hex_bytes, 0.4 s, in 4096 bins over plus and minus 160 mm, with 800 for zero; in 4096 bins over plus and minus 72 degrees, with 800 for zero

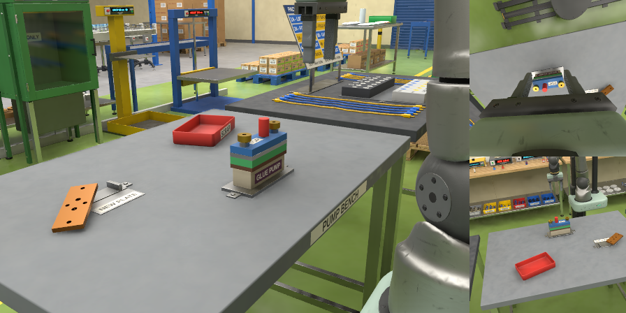R 157 89 848, 0 100 0, -65 0 -76, 65. Base. Camera 383, 0 32 95, 100 1 0

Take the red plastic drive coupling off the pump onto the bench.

4667CCA427FF802BE4953800800800
